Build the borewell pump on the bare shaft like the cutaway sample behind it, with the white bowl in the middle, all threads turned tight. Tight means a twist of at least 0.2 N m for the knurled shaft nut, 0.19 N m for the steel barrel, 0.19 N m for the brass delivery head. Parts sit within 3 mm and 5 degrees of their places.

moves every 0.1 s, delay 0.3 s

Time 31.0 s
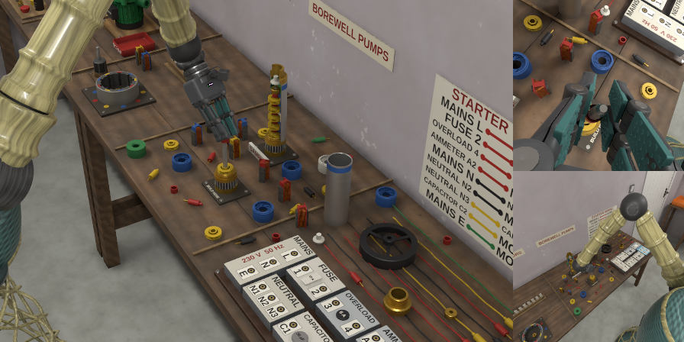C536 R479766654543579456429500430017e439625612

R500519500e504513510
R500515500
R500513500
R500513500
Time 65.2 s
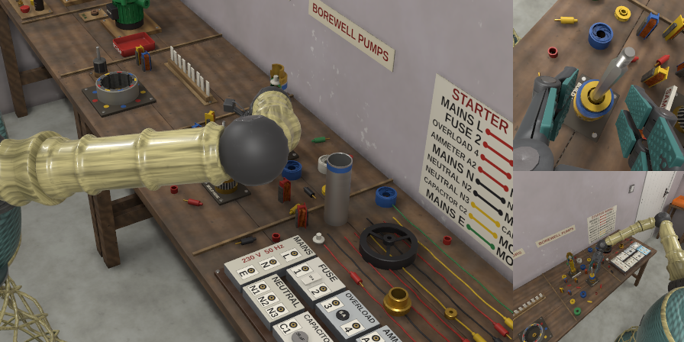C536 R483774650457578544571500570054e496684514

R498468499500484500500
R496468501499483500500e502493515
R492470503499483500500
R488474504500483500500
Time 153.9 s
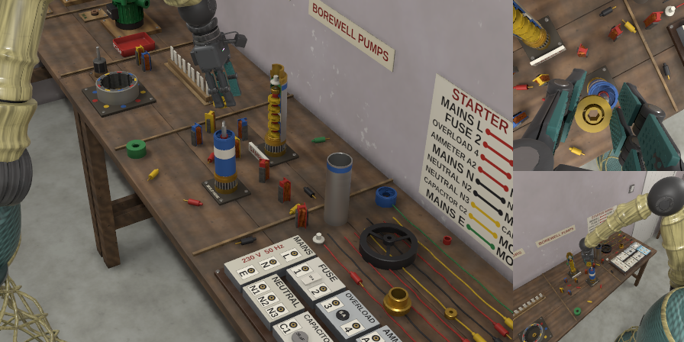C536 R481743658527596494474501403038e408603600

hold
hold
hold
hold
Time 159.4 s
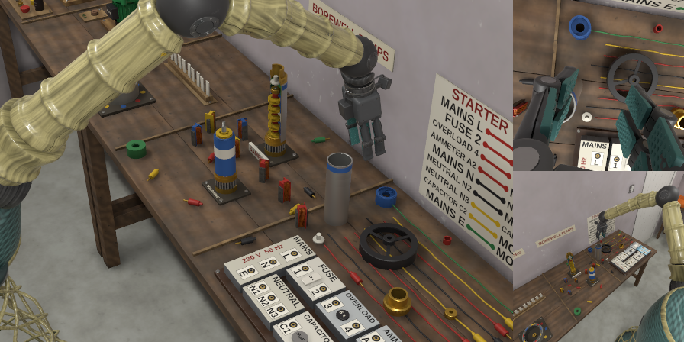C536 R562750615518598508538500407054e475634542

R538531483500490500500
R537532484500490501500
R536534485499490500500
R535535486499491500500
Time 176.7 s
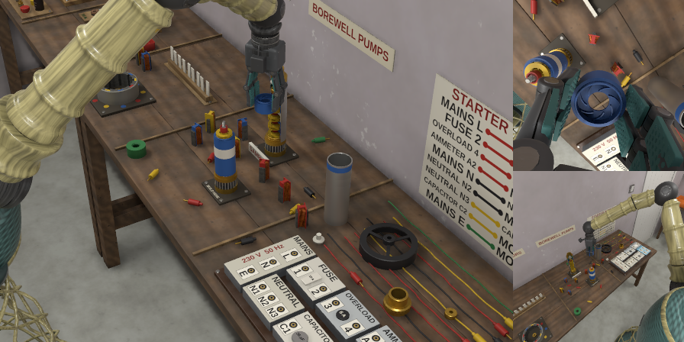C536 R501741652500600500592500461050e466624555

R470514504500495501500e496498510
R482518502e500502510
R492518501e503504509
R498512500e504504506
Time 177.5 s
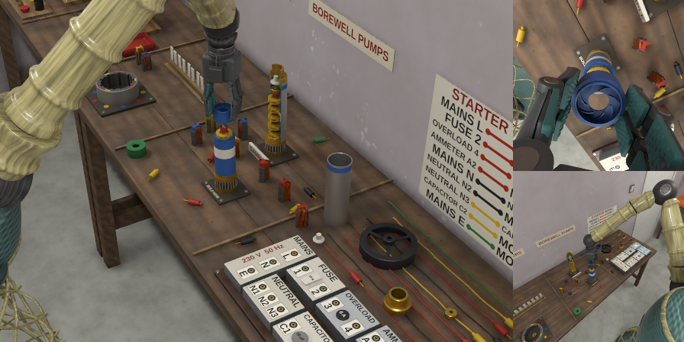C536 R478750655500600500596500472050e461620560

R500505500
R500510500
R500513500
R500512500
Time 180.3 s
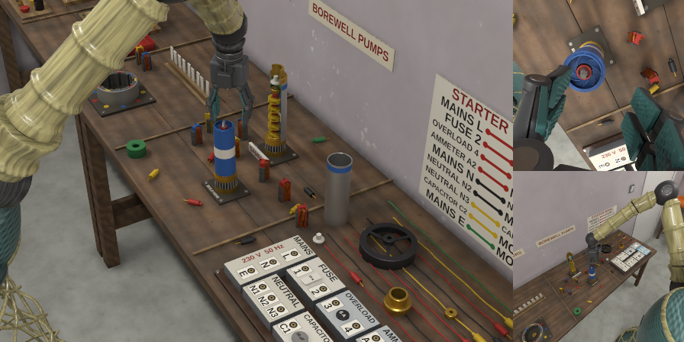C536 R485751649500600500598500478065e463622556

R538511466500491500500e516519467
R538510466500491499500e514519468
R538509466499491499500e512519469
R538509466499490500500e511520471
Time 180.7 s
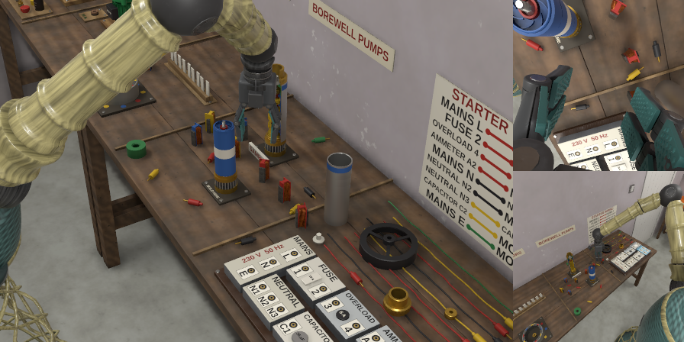C536 R501755634499600500599501490065e471629541

R538510467500490500500e511521471
R538510466500490499500e510521472
R538510466500490499500e508521474
R537510467499490499500e507521476
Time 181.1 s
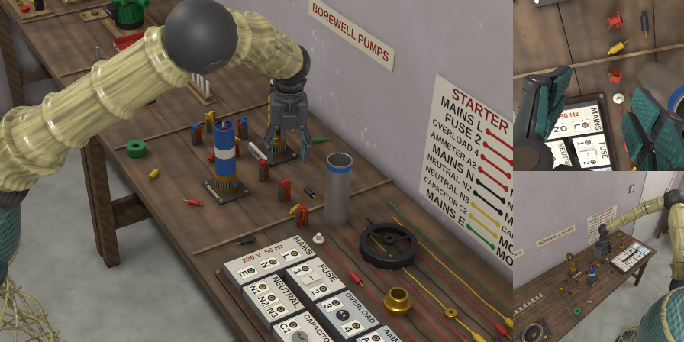C536 R518760619499600500600501505065e477639527

R538510466499490499500
R539510466500489500500
R538509467500489500500e507523479
R537510466499490499500e506522481
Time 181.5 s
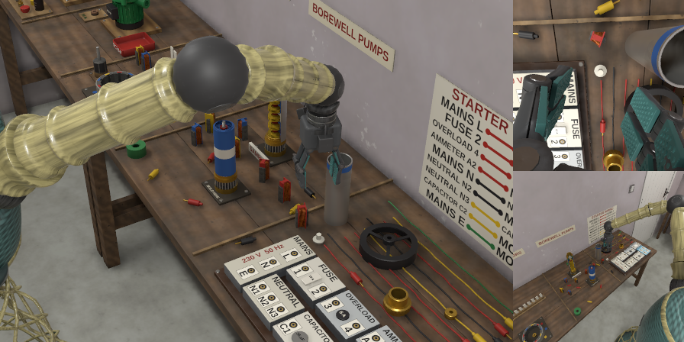C536 R535764604500600500598500520065e481648515

R538510466500490499500
R538509467500490499500
R538509467500490499500
R538510467499490499500e506521491
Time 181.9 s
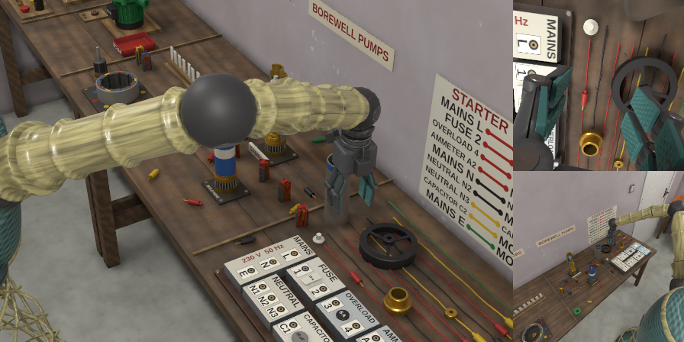C536 R551769589499600500593501536065e483659505

R537510467499490499500e507522493
R537510467500491499500e507520496
R538509467500491499500e507519499
R537509467500491499500e508519502
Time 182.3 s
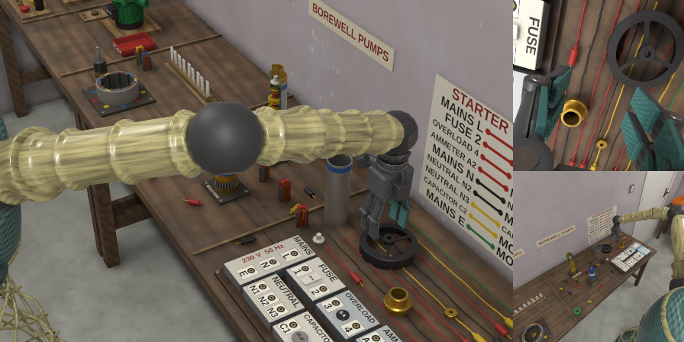C536 R568774574499600500587500550065e486668500

R537509467500492499500e509519505
R537509468500492499500e510520508
R533515471499493499500e511522511
R527523476499494499500
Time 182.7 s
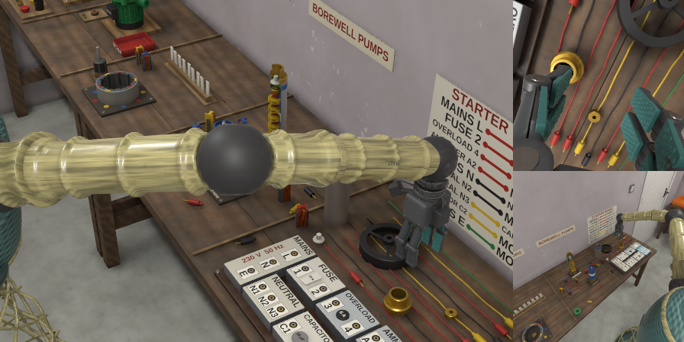C536 R583778560499600500580500560065e489677499

R519529484500496499500
R509532493
R502528500
R498519503
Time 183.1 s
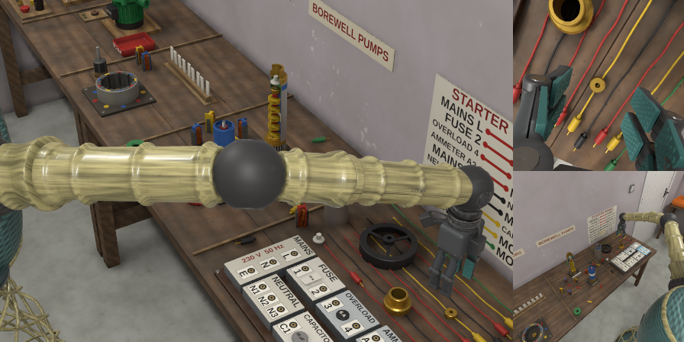C536 R600787545499600500572500569065e493686504

R495509504
R494501504
hold
hold
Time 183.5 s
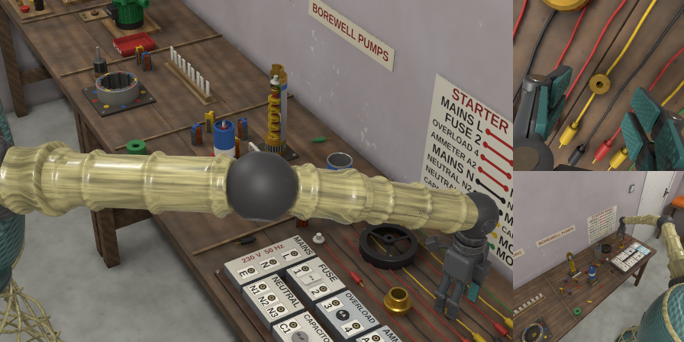C536 R602799543499600501572500570065e496691507

hold
hold
hold
R496499502
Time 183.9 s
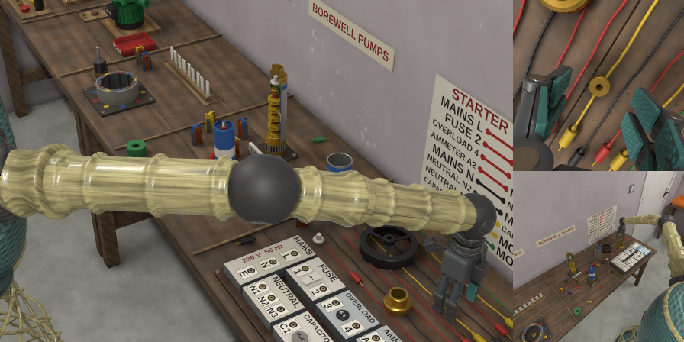C536 R602800543500600501572500570065e495690506

R496499503
R496499502
hold
hold
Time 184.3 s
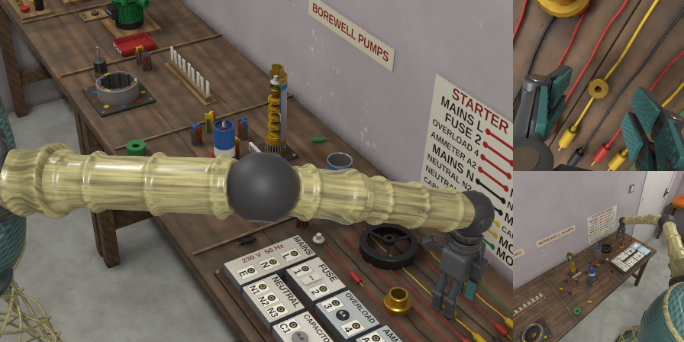C536 R601799544500600500572500570065e495689506

hold
R500510498500500500474
R501518497
R501520498
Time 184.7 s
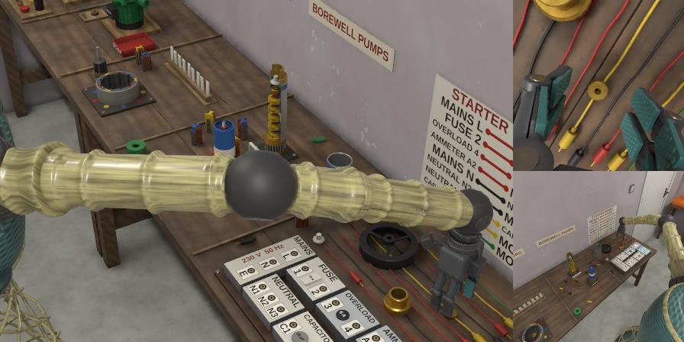C536 R600798545500600500572500570065e495689506

R500516499
R499509499
R498503499
hold
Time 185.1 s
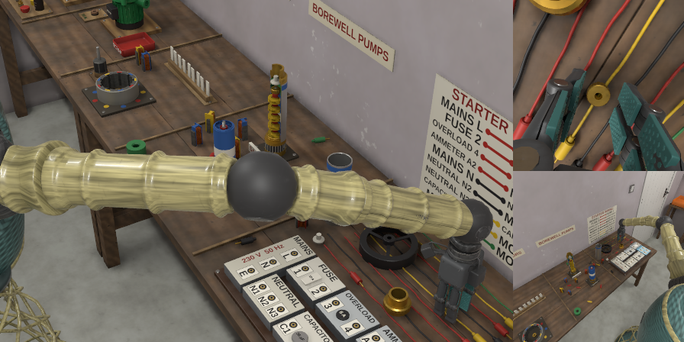C536 R601805544500600500572500570039e496693508

hold
hold
hold
R499500500
R500500499
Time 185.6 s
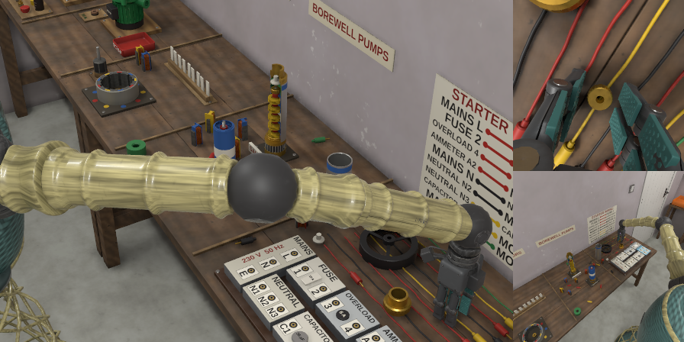C536 R601806544500600500572500570039e497694509

R499500500
hold
hold
R497498502
R496497503
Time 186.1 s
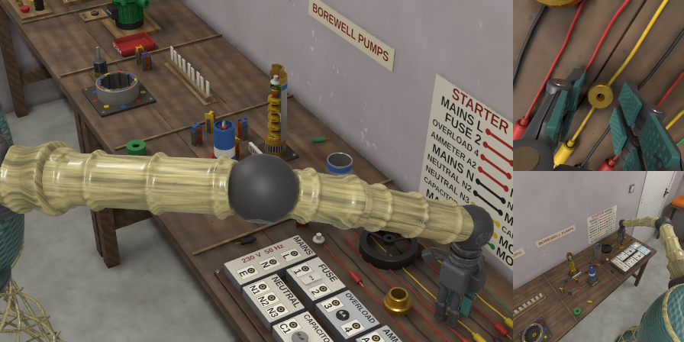C536 R602807543500600500572500570039e497695509

R496497503
hold
hold
R498500501
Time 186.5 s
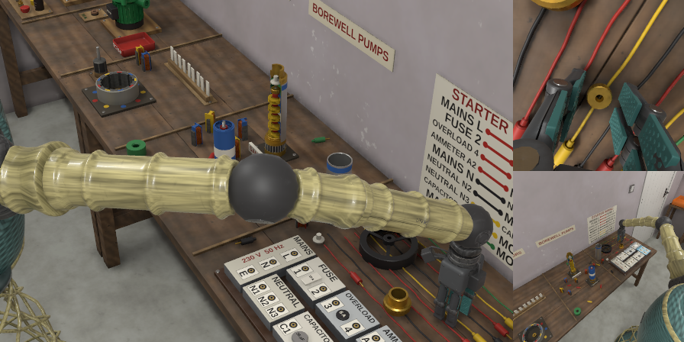C536 R601806544500600501572499570039e497694509

R498500501500500500461
hold
hold
hold
R498498500
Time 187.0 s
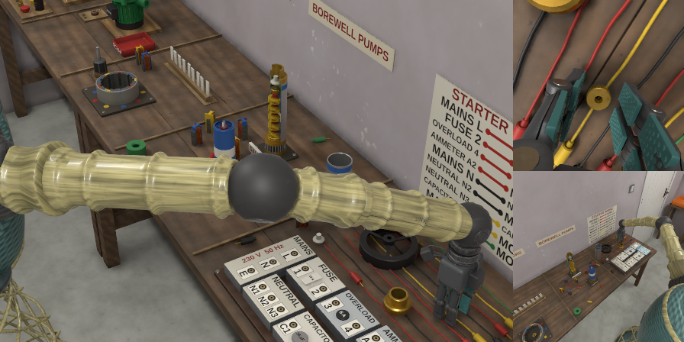C536 R601806544500600500572500570037e497694509

R498488500
R498476501
R498464502499498500500e498497496
R496458503499496500500e498496494
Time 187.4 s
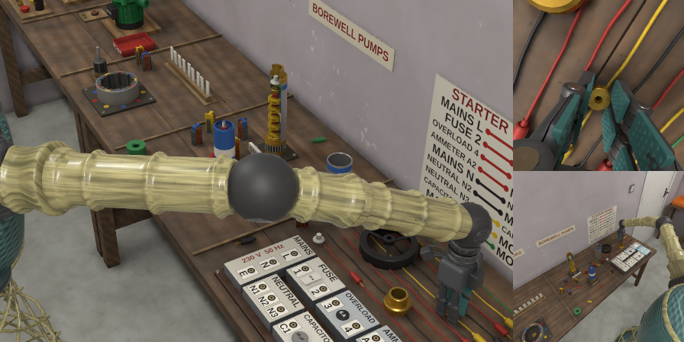C536 R601806544500600500572500570021e497694508

R490458509500493501500
R481462516500490501500
R472471524499488500500
R465480529499487500500
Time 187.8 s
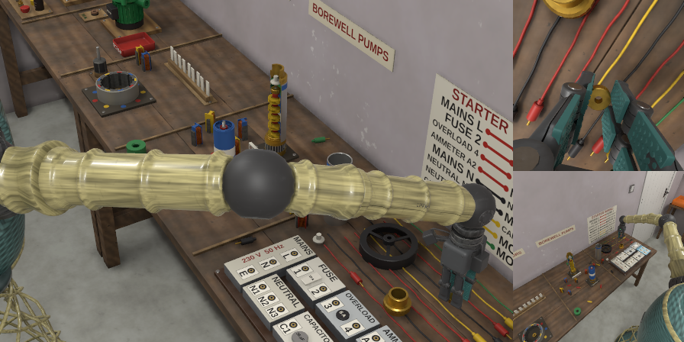C536 R601792544501600500570500572021e494687504

R462485533500486501500e496498491
R460486535500485501500e497501491
R460487536500485501500e497500493
R460488535500484501500e498499496
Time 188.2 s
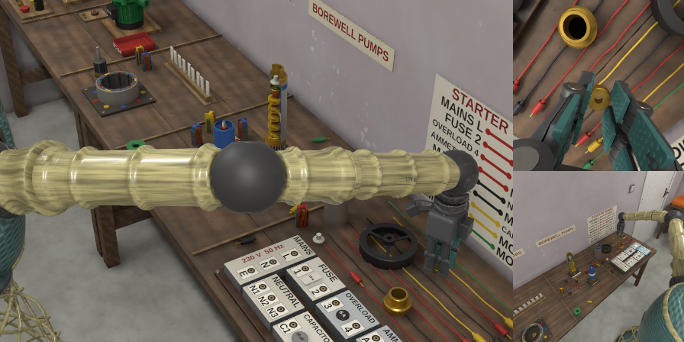C536 R591779553501600500556500583021e489678499

R461489534500484501500e499499498
R462489534501483501500e499499498
R463489534501483501500e499499499
R463490533500483501500e500499501
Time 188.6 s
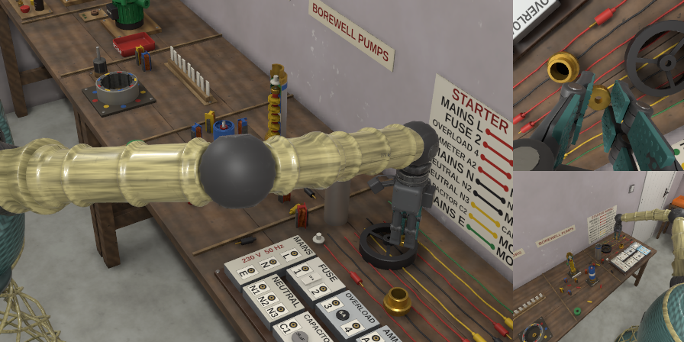C536 R576774567501600500539500592021e486674495

R463490532500483501500
R464490531501483501500
R465490530501483501500
R466490530501482501500e500492509
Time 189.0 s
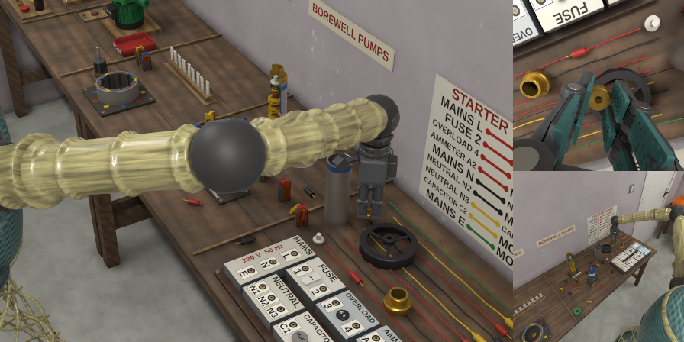C536 R556767584501600499511501599021e485670496

R464489532500482502500e501492511
R461487534500483501500e501490515
R460486535500483500500e500487517
R460486535500483500500e500487518
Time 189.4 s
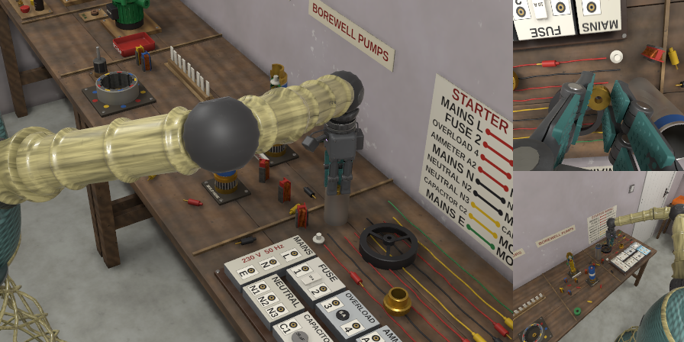C536 R541762598501600500484500599021e485665500

R461486535500483501500
R463487533501483501500
R462488533501484501500
R461487534500484501500e500489524
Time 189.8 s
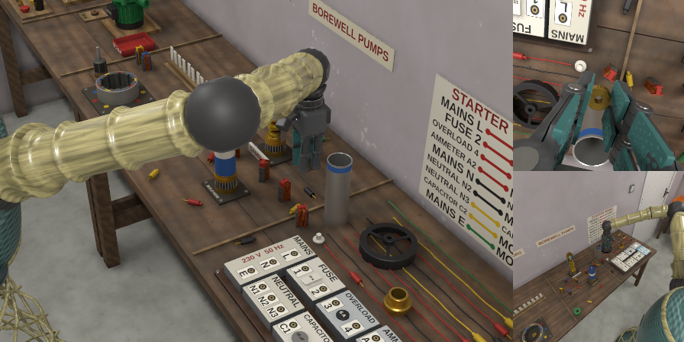C536 R524757614501600499459501591021e485660507

R461486535500484500500
R462487534501485500500
R462487534501486501500
R463487533500486501500e498490529
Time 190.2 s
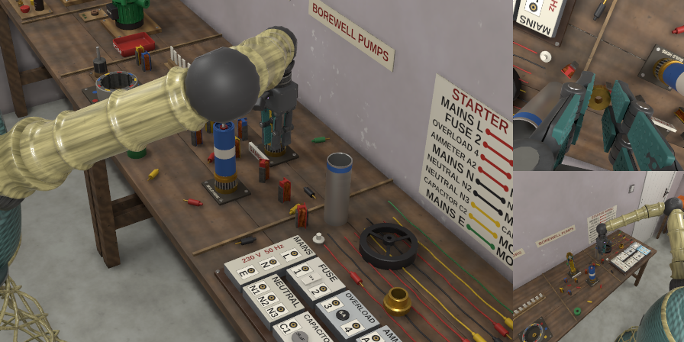C536 R507751628500600500437501578021e485654518

R465488531500488501500e498491528
R468491528500490500500e497491526
R474500522501492500500
R480508517501495501500
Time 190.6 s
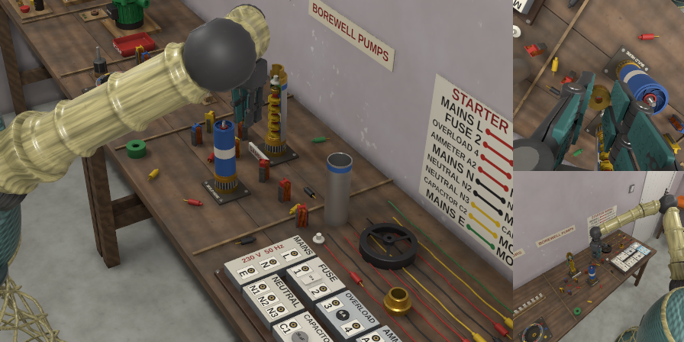C536 R491746643500600500421500562021e483648531

R490513510500498501500
R497514504
R499509500
hold
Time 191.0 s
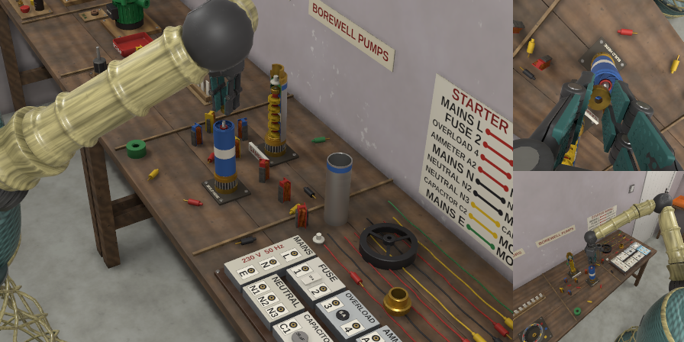C536 R479745653500600500414500552021e483645542

hold
R500499501
R500500501
R499504501
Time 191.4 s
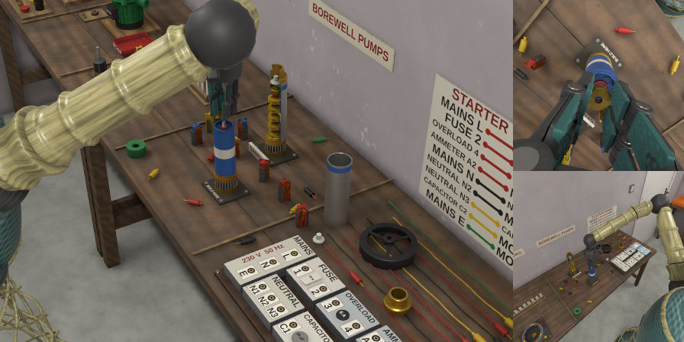C536 R478749654500600500414500551021e483646544

R499509502
R499512502
R499512502
R500511501
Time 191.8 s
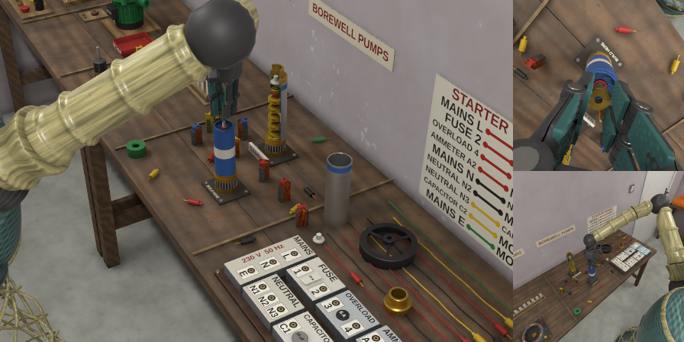C536 R478750654500600500414500551021e483646544

R500509500
R499506500
hold
hold
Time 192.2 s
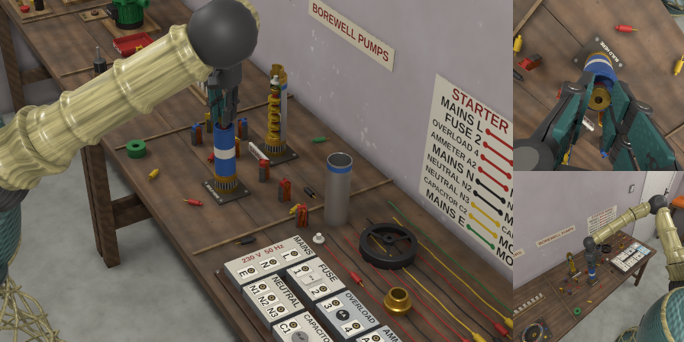C536 R478755655500600500414500551021e484647547

R500501500501521500500e497495502
R500501500501543500500
R500501500500551499500e487481510
R500500501499551499500
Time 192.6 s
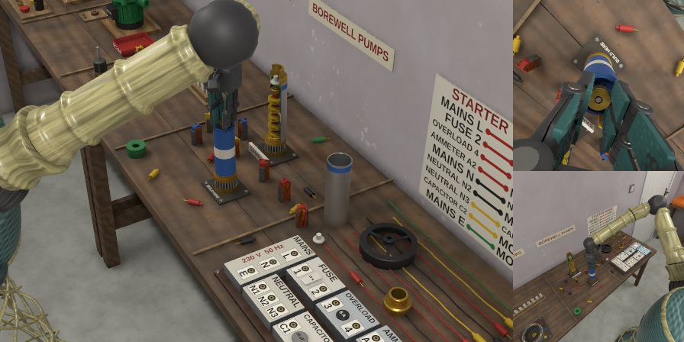C536 R478756655500600500414500551021e485648547

R500500501500551500500
R500500500500551500500
R500500500499551499500e479477517
R500500500499551499500
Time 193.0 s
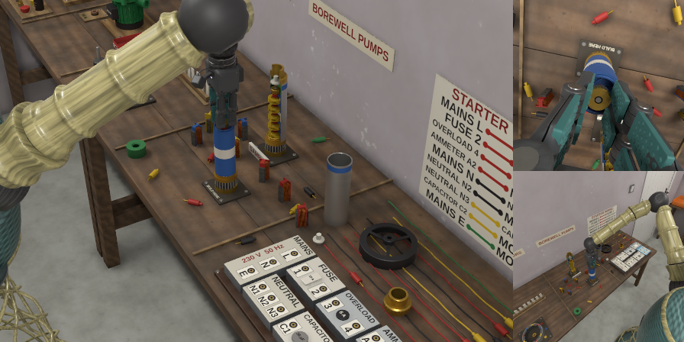C536 R478756655500600500458500591021e480640550

R500500500499551500500
R500500500499550500500
R500500500499550500500
R500500500499551500500e472478525
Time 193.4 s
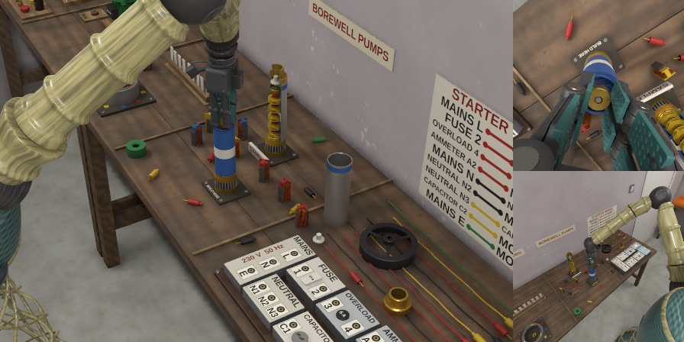C536 R478756655500600501543499590021e471630557

R500500500499551500500
R500500500499551500500
R500500500499550500500
R500500500498550500500e468486529
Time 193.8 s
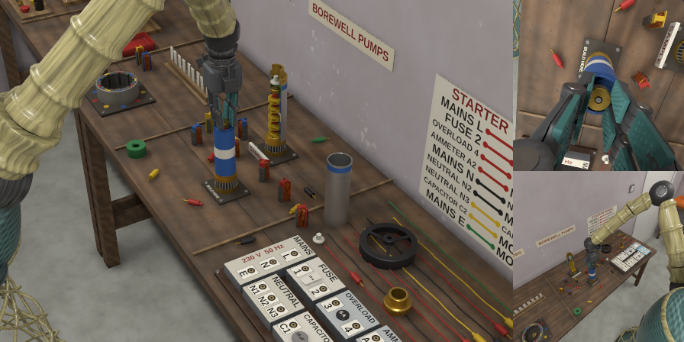C536 R478756655500600501590500544021e459620566

R500500500498550500500
R500500500499551499500
R500500500499551499500
R500500500499550499500e467494531
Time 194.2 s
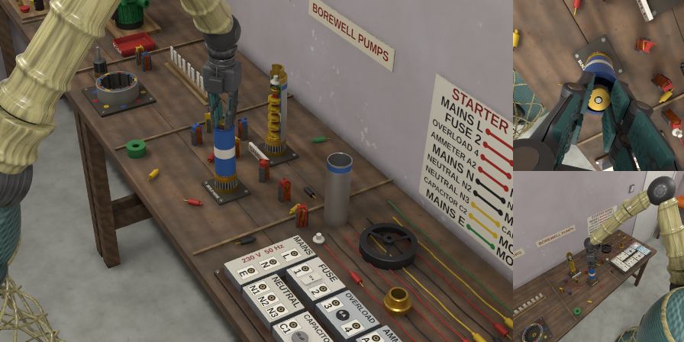C536 R478756655499600501592501461021e446613578

R500501500498550499500
R500501500498550500500
R500501500498550499500
R500501500498550499500
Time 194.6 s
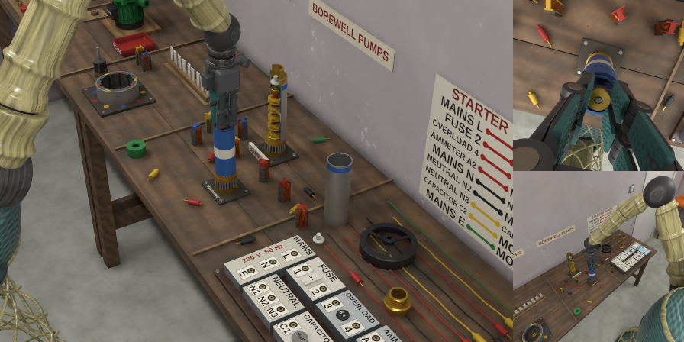C536 R478756655500600501538501407021e432609590

R500501500499551499500
R500501500499550500500e469507531
R500501500499549500500
R500501500499545500500e479507522
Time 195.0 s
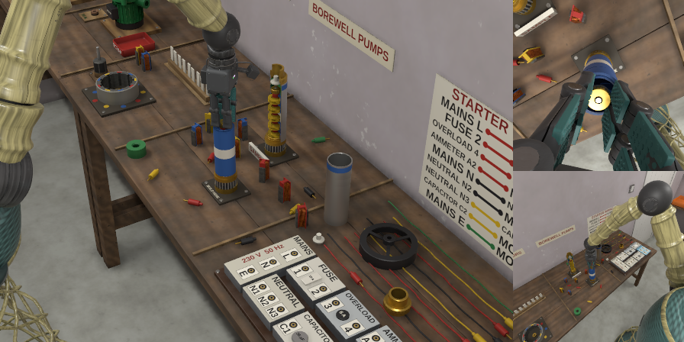C536 R478756655500600501463501407021e418609604

R500501500498530500500e492504510
R500501500499512500500
hold
hold
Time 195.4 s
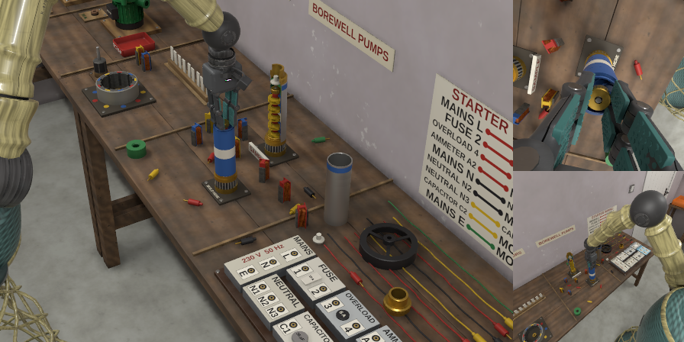C536 R478756655500600501410500456021e407611615

R500501500500518500500e499501502
R500501500500536500500e498501503
R500501500499543500500e499501502
R500501500499543500500e501500500
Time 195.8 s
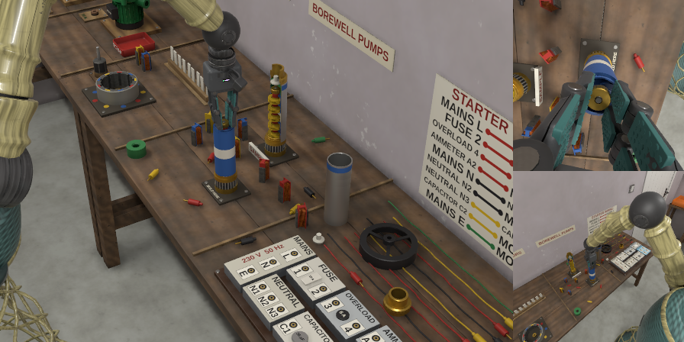C536 R478756655500600500406500466021e406612616

R500501500500532500500e501500500
R500501500500515499500e501500500
hold
hold
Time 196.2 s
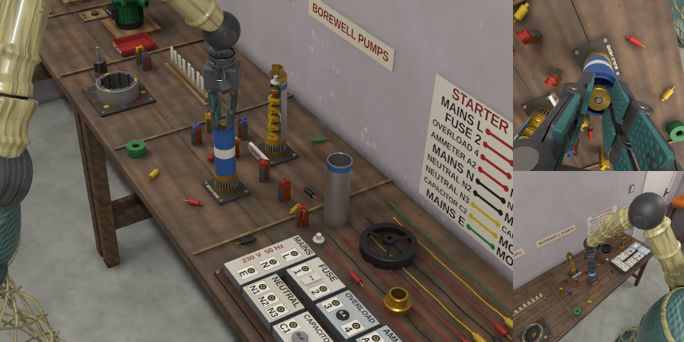C536 R478756655500600500403500525021e406612616

R500501500500502500500
R500501500500514500500e497502504
R500501500500527500500e498501502
R500501500499533500500e500501501
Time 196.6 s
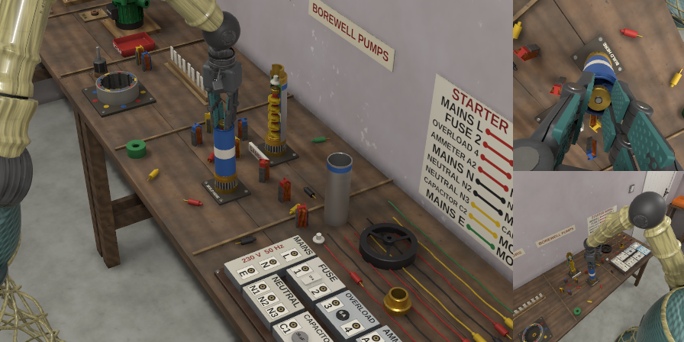C536 R478756655500600500407500538021e406612616

R500501500499532500500e502499498
R500501500500520500500
hold
hold
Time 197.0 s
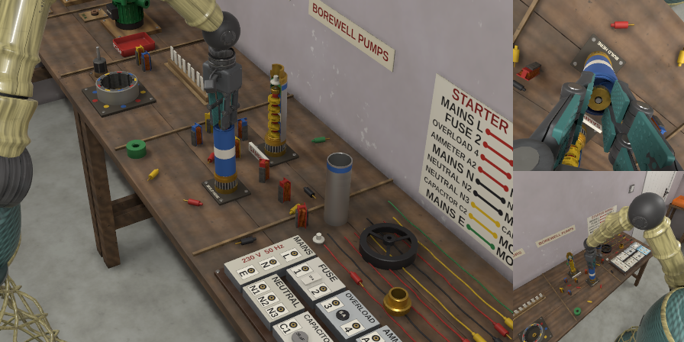C536 R478756655500600500425500566021e405612617

R500501500500500500514
hold
hold
hold
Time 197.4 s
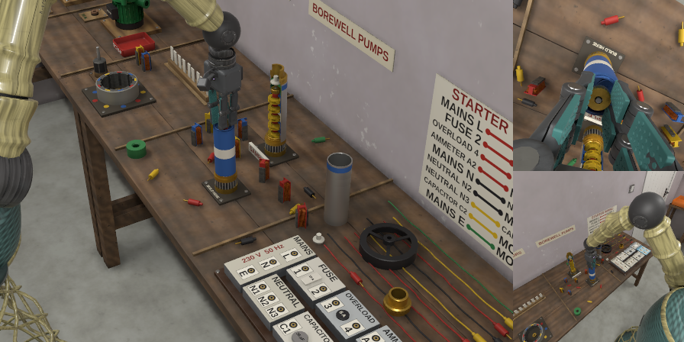C536 R478756655500600500438499579021e406612616

R499499500500496499500e503498497
R500499500500478500500e514495486
R500500500500459500500
R500500499500450500500e531493470
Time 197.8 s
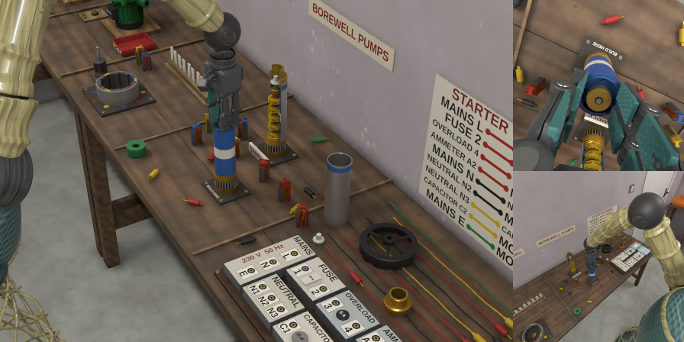C536 R479757655500600500439499579035e406612617

R500499500500448500500
R500499500500449501500
R499500500500449501500e534499468
R499500500501449501500
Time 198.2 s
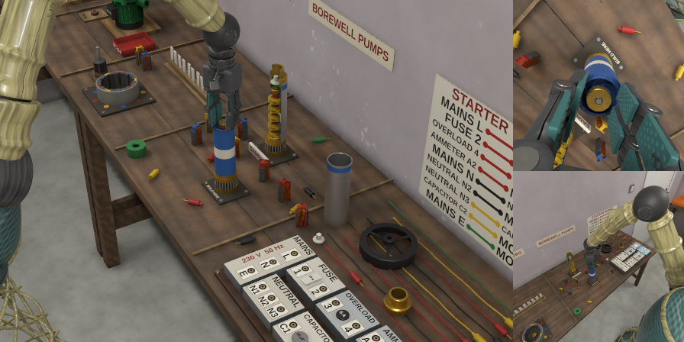C536 R479757655500600500407500538035e414609608

R500500500501449500500
R500500500500449500500e532505471
R499500501500449500500
R500500500500449501500
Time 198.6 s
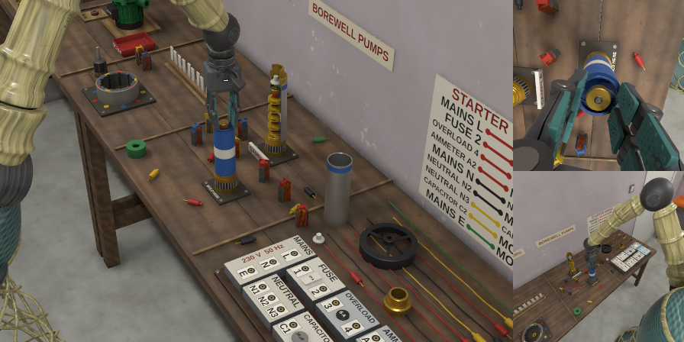C536 R478756655500600500404500470035e429609594

R501499500500449501500e534513470
R500499500500449500500
R499500500500449500500e534517471
R499500500500449500500
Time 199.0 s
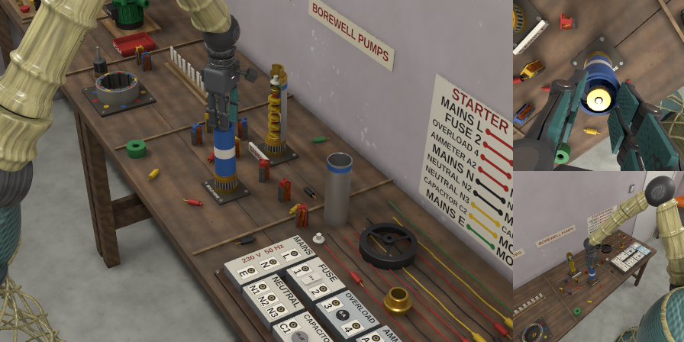C536 R478757655500600500462500407035e443612582

R501500500500449501500
R500500500500449501500e531523474
R499500501500449500500
R499500500500449500500e528524478
